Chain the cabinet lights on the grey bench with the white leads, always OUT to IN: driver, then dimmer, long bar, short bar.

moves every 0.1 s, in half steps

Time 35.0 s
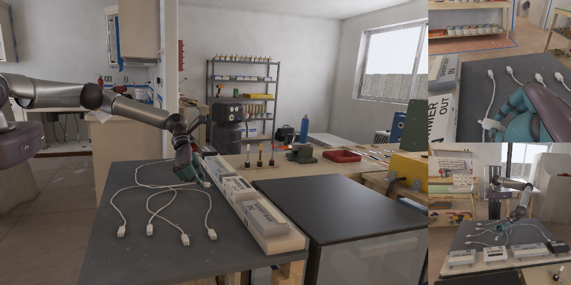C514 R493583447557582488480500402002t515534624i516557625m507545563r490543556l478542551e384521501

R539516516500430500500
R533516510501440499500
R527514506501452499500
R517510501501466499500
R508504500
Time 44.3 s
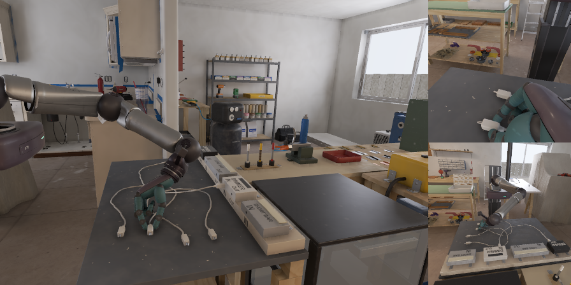C514 R460595403511582443402500481003t515532624i516557626m506543573r490540565l479539558e409529483

Rm500500497r500500497l501501497
Rt502519493i503481492m500500497r500500497
Rt502519494m500500497r500500497l501501498
Rm500500497r500500497l500500498
R499492499
R499482499500498500500m500500497r500501497l500500498
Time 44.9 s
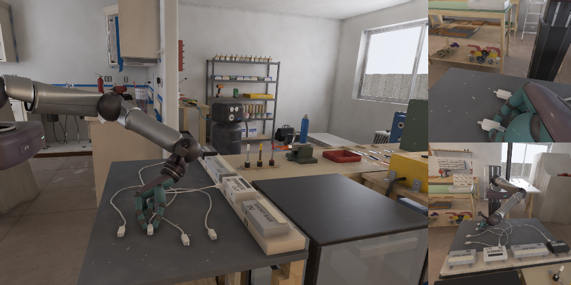C514 R460594403511582443402500481002t515533624i516556625m506544567r490540559l479540553e409529483

R505466503500488500500
R511450509500474500500m500500497l500501498
R524438521500454500500
R538436533499438501500m500501498r499501499l500501499
R553444544499428501500
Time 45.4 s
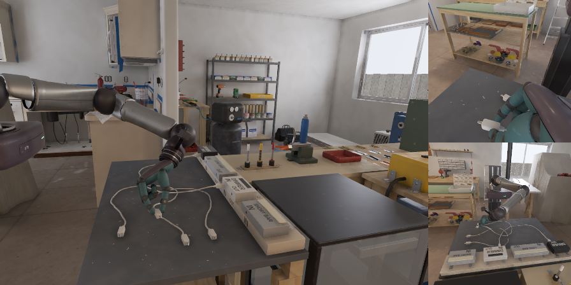C514 R465584407525582448410500456002t515533624i516556625m506545564r490541557l478541551e403524490

R565456552497422500500
R572468554499422499500m500500499r500502499
R576480555499420499500
R578490554499420499500
R578500554499420499500
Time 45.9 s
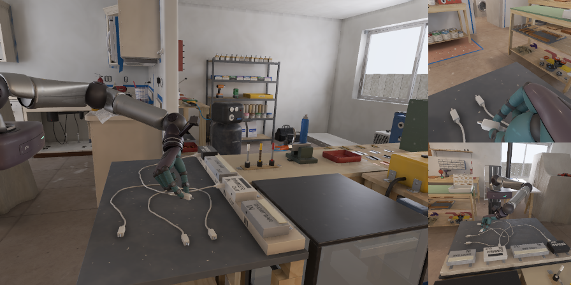C514 R481579419549581469448500415003t515533624i516556625m506545563r490543556l478542551e391520497

R581506551500420497500
R582514550500420497500
R580522544500422497500
R574528538500428497500
R562528528500438497500
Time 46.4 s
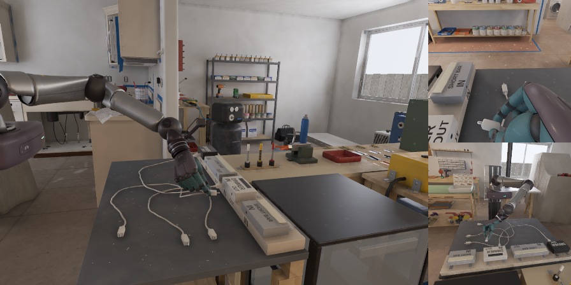C514 R498583431559581500500499400003t514533624i516556625m506545563r490543556l478542551e391514498

R550528517501450499500
R532520509501466499500
R518512502
Rt503519494
R500500497501498499500
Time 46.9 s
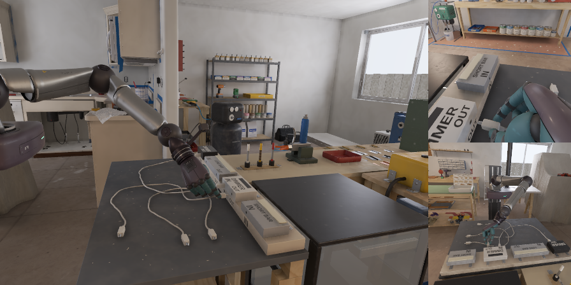C514 R504586433558581511519500402003t515533624i516556626m506545563r490543556l478542551e398505493

hold
hold
hold
R504500499500496500500
R510498502499492501500
R514498504499490501500
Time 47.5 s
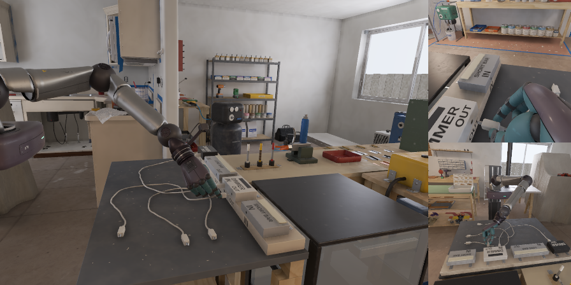C514 R504586433558580512520500402002t515533624i516556626m506545563r490543556l478542551e399504492

R513498502
R511500501
R510498502
R510498502
R508498503
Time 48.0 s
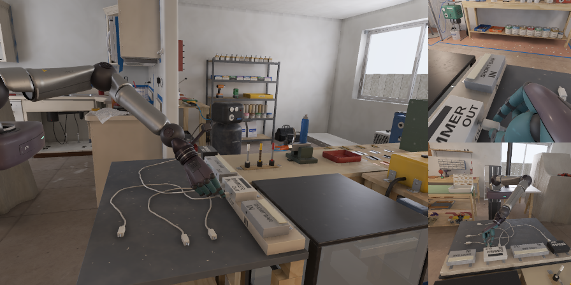C514 R507586434557581514524499403002t515533624i516556626m506545563r490543556l478542551e401503491

R511500503t504519493
R511500503
R514500506
R512500508
R514498509501500499500
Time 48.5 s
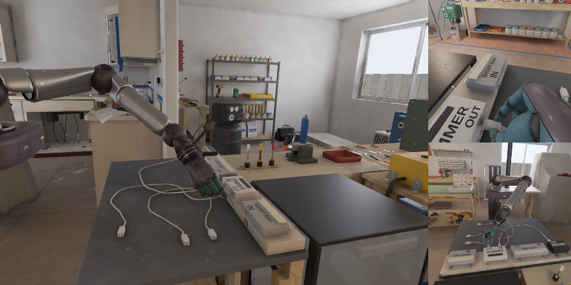C514 R508586435557581513524499403002t513534624i516557626m506545563r490543556l478542551e401505491

R514498509
R514498509
Rt507518494
hold
hold
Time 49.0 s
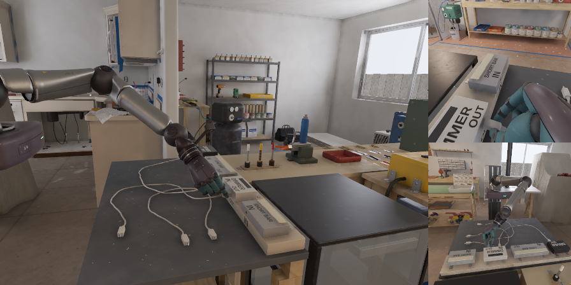C514 R509586435557581513523500403002t514534624i516557626m506545563r490543556l478542551e401506491

hold
R501500501
R499500499
R495500497
R495500497
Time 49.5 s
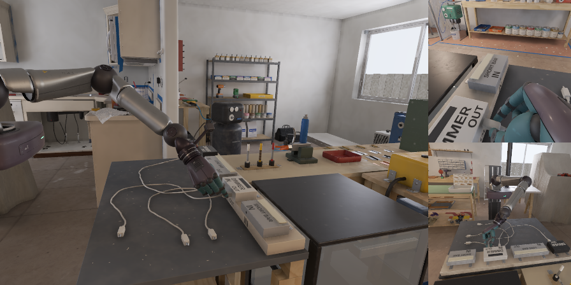C514 R509586435557581514524500403002t515534624i516557626m506545563r490543556l478542551e401506491

R495498497
hold
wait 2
Rt502509497i501490497
Rt499500500i500499500
R496498496t500498500i500502500
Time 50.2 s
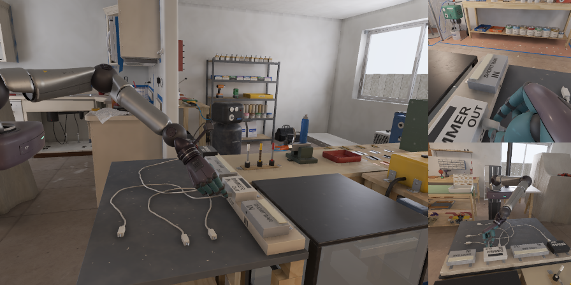C514 R509586435558581514524500403004t515532624i516558626m506545563r490543556l478542551e401505491

Rt500496500i500504500
Rt500490500i499512499m500500502r500499502l500499501
Rt500487500i499515499m500497504r500496503l501497503
Rt500493500i499510499m500499507r500499505l501498505
Ri500504500m500500506r500499503
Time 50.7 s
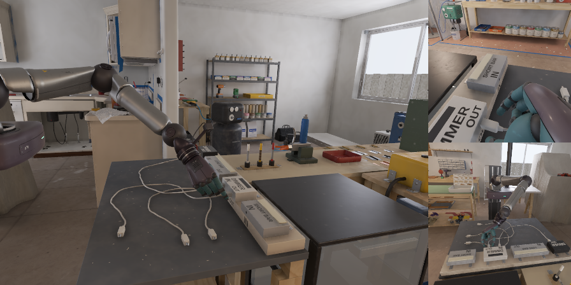C514 R508586435558581514524500403022t515521624i515573625m506543568r490541560l479539555e401504491

Rm500501506r500500502l500500502
Rm500500505r500501504l500500502
R493490495500502500500i500499500r500501504
R485474492500504500500l500500502
R463460482500516500500r500499501l500500502
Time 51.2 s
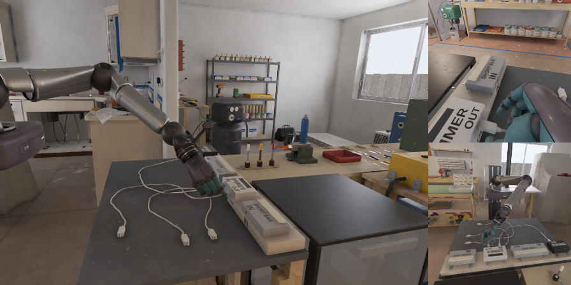C514 R507584434558581513523500403022t515521624i515573625m506543574r490542565l478539558e400504491

R437450471501536501500r500499501
R410454459501558501500
R392460451501576501500l501500501
R381470445500586500500r500500501
R377478440499592501500
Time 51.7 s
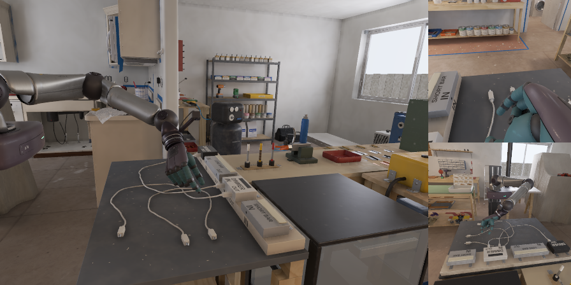C514 R488576425557581488479501402022t515521624i515573625m506543574r490541566l479539560e388512499

R376488436499596501500
R378496435499596501500
R379504436500596500500
R379512436501596501500
R382522436501594501500
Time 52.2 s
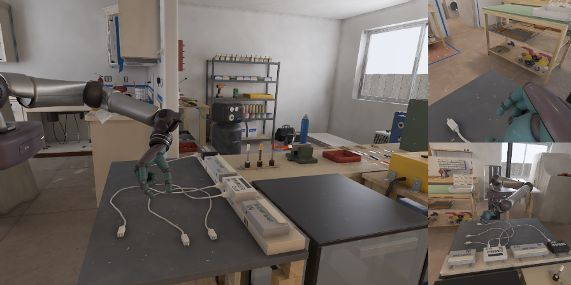C514 R463576411537581455422501437022t515521624i515573625m506543574r490541566l479539560e388519499

R388532437501592501500
R405540445500582503500
R429548459501570501500
R458542473501550501500
R478528487
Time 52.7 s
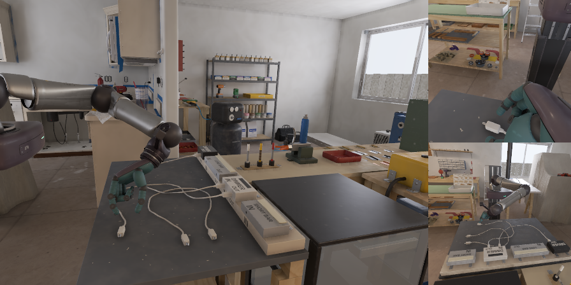C514 R446583402512582443402501480022t515521624i515573625m506543574r490541566l479539560e400523492

R491512492501512501500
hold
hold
hold
R491522492t500505500i500495500
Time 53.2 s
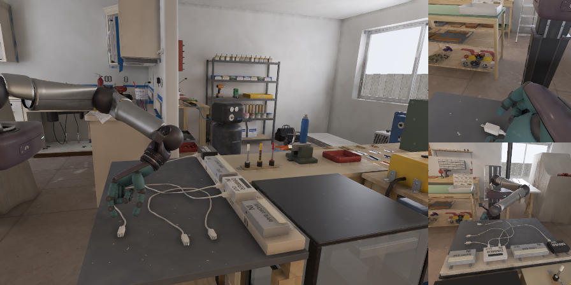C514 R445585402508582443401500486022t515521624i515572625m506543574r490541566l479539560e402523491

R485544489
R482554489i500495500
R489546494t500504500i500495500
R496530496i500495500
R499520499t500504500i500495500
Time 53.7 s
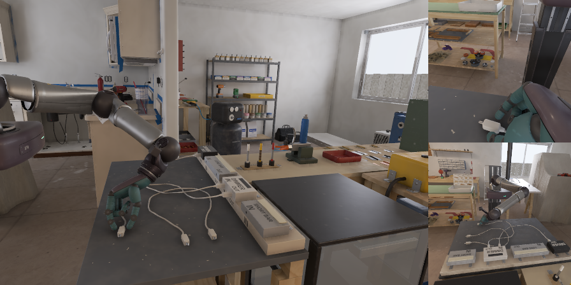C514 R443593400508582443401500486012t516528624i516565626m506543574r490541566l479539560e401527490

Rt499504500i500495500
Rt499504500i500495500
Rt499504500i500495500
Rt500504500i501494500
Rt500501500i500498500
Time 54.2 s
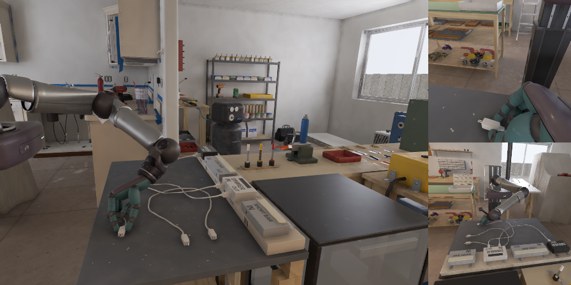C514 R443595401508582443401500486004t515532625i516558626m506543574r490541566l479539560e402528490

Rt501507498i501492497m500500499r500500499l500500499
Rt502514495i503486494m500500497r500500497l500500497
Rt502519493i503482492
Rm500500497r500500497l501500497
Rm500500497r500500497l501501497
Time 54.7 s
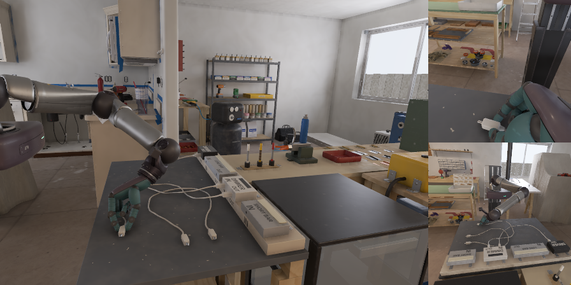C514 R443595401508582443401500486002t515534624i516557625m506544571r490541563l479539556e402528490

Rt502518494m500500497r500500497
Rm500500497r500500497l500500498
R499494499m500500497r500500497l500500498
R499482501500498500500
R502466514500492500500m500500497r500501498l500501498
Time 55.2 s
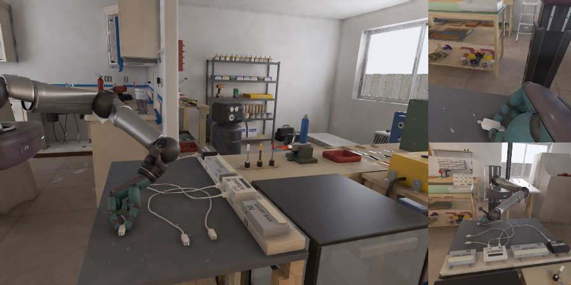C514 R443593401509582443401500485002t515534624i516557625m507544566r490540558l479540553e401527490

R508452536500482500500e461482529
R516446566500470500500
R521446596500458500500m500501498r499501499l500501499
R527454618500450500500
R531462631500444500500
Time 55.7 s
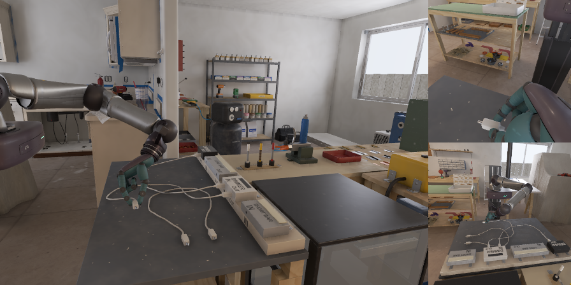C514 R447583418522582447408500461002t515534624i516557625m507545563r490542557l478541551e388522498

R533472634500444500500r500501499
R535478635500442500500
R536482637500444500500
R536488637500442500500
R539490637500442500500
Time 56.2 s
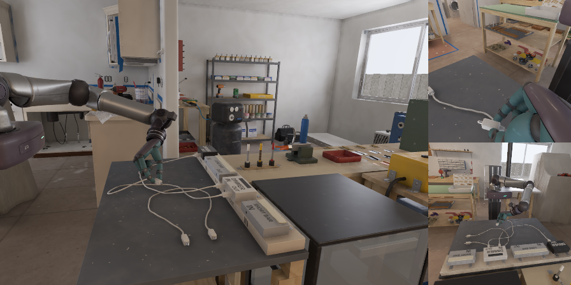C514 R456579447541582460431499427002t515534624i516557625m507545563r490543556l478541551e369519505

R537494635500442500500e444506509
R540498636500444500500e454508506
R542500634500444500500e460512503
R543504633500442500500e470510502
R545506632500442500500
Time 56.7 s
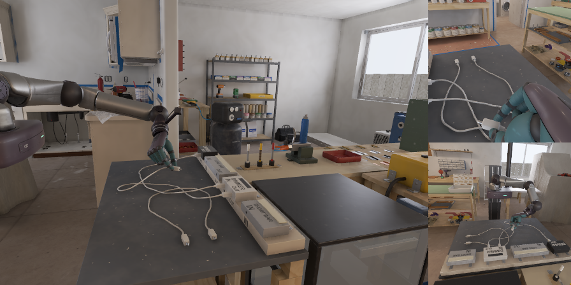C514 R465579476553582479466499406002t515534624i516557625m507545563r490543556l478541551e360520507

R548510632501442499500
R552512631503442500500
R554518624503444500500
R553522611501448501500
R550526589500456500500
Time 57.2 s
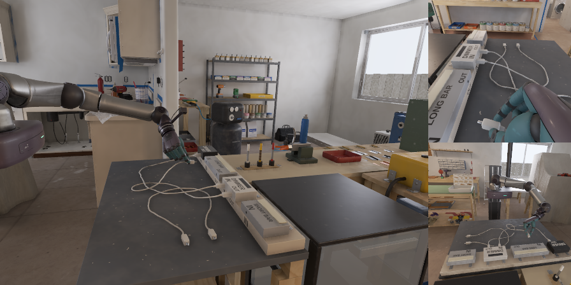C514 R476583503557582502504499400002t515534624i516557625m507545563r490543556l478541551e360522506

R546526564500464500500
R535522539501476499500
R520512517501486499500
hold
hold
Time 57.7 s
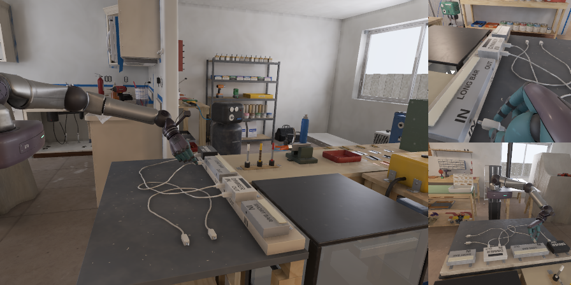C514 R482586510556582510518499402002t515534624i516557625m507545563r490543556l478541551e364525506

hold
Rt503519493i503483493
hold
hold
R497496497
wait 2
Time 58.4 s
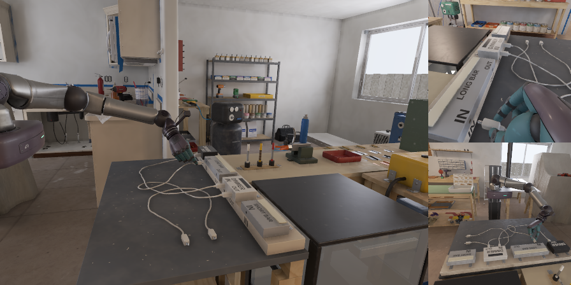C514 R482586510556582510518499402002t515534624i516557625m507545563r490543556l478541551e364524506

hold
R506496500501494501500
R513494502501490501500
R517494504501490501500
R515496502
R513498502
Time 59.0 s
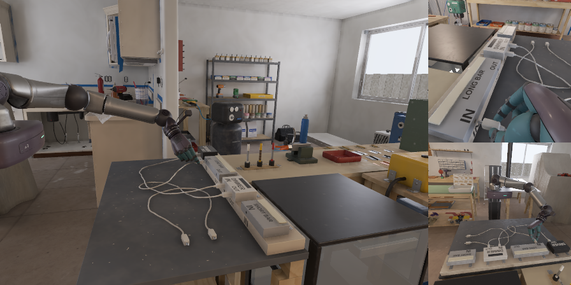C514 R484586511555583513523500403002t515534624i516557625m507545563r490543556l478541551e365523506

R510498502
R508498500
R510498499
R511498501
R513498502
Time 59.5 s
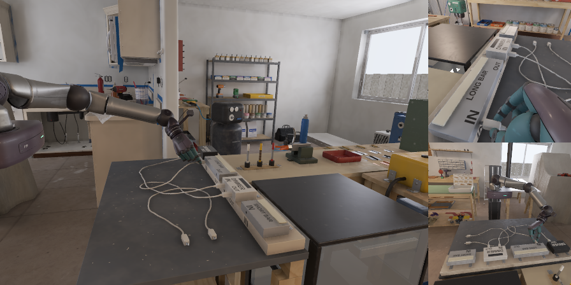C514 R486586511555583513523500403002t513535624i516558625m507545563r490543556l478541551e367524505

R514498504t505517494
R515500505
R514500506501498499500
R514500506
R512500505t508516495
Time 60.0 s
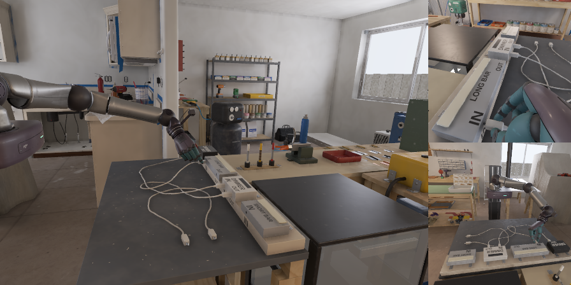C514 R488586512555583513523500403002t513535623i516558625m507545563r490543556l478541551e369524505

hold
hold
hold
hold
Rt502509498i502490497
R499498499t500500499i500499500
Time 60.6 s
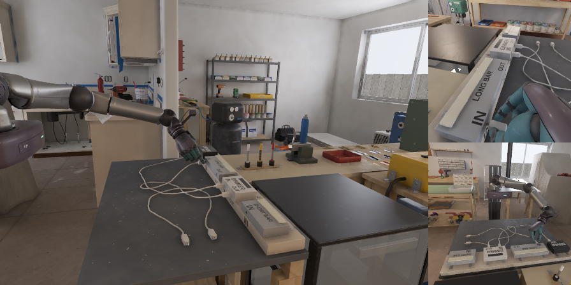C514 R488586512555583513524500403002t515534624i516559626m507545563r490543556l478541551e370524505

R497498497t500498500i500502500
R495500497t500496500i499504500
R488502495500498500500t500496500
R478504490500496500500t501498500
R468508488500494497500t500499500i500502499m500500502r500498502l500499502
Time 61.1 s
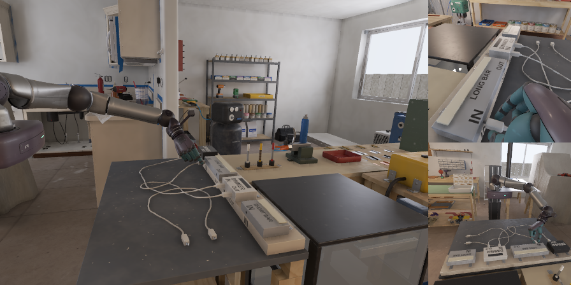C514 R487586512555583514525500403009t515530624i515563626m507545563r490543556l478541551e368524505

R461508486500494497500m500500504r500498506l500498505
R468506488i500502500m500499504r500500505l500499504
Rt500499500m500499507r500500503
Rm500500504r500500502l501500502
Rm499501504r500500502
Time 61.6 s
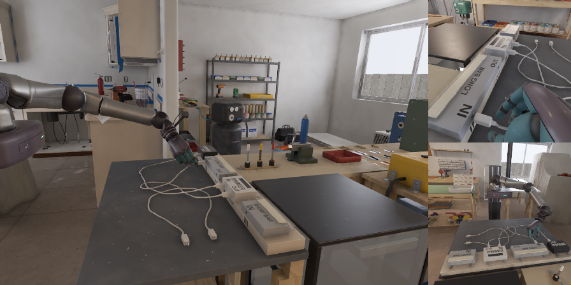C514 R482588511555582516527500404010t515529624i515565626m507544571r490541562l478540556e361524506

Rm499500502r500500502l500500502
Rt500500501m500500502r500500502l500500502
Rt500503501i500495500m500499502r500499503l500499503
R500498497t500504500m500500502
Rt500506500i500494500
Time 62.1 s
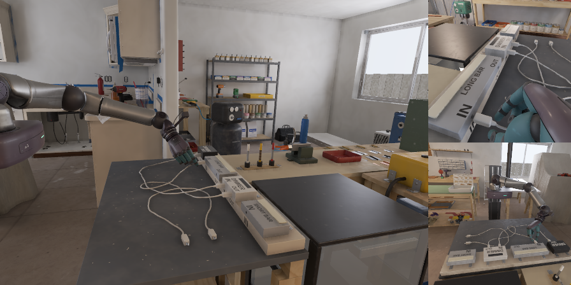C514 R482588511555582515527500404006t515531625i515562626m506543574r490540566l478539560e361524506

R501500499t500505500i501494500
Rt500504500i501494500
R501498499t500505500i501494500
Rt500505500i501494500
R501494499t500503500i500499499
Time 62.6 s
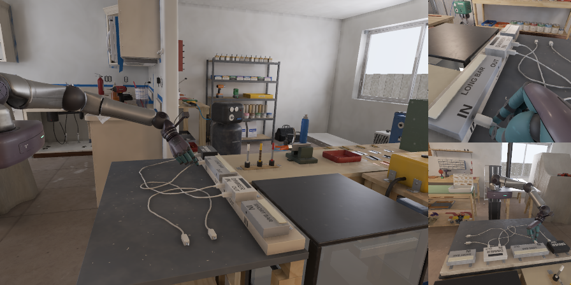C514 R482588511555582515527500404000t514537625i516556627m506544574r490540566l478539560e362524506

R503492500t501509497i502488496m500500499r500500499l501500499
R504488502t502518494i503480493m500500497r500500497l501500497
R505488503501498499500t503524491i504476490
R510488505501498499500m500500497r500500497l501500497
R515494508m500500497r500500497l501501497
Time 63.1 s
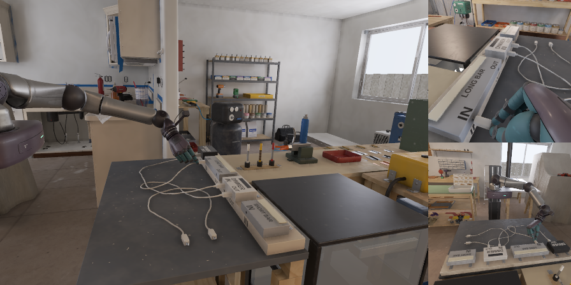C514 R483586510555582515527500404000t514537625i518552626m506544571r490540563l479539557e362524506

R517496507m500500497r500500497
R518496508m500500497r500500497l500500498
R521496508m500500497r500500497l500500498
R522498510
Rm500500497r500501498l500501498
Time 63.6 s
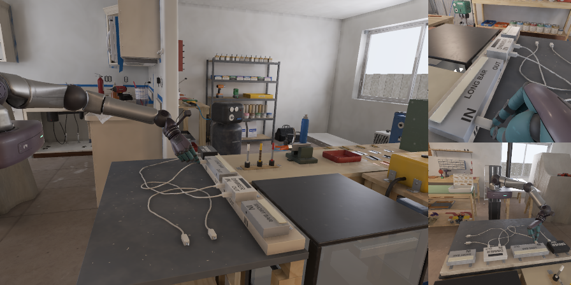C514 R484586511555582515527500404000t513537625i517552626m506544566r490540559l479540553e364524506

R514498506
hold
Rm500501498r499501499l500501499
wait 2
R505498503r500501499l500501500
R499498499
R493500495
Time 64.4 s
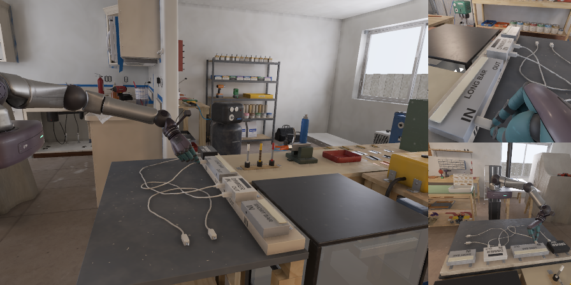C514 R484586511555582515527500404000t513537625i517552626m506545563r490542556l478542551e364524506

R490500495
hold
hold
R495498497
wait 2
Rt503521492i503482492m500500501r500501500
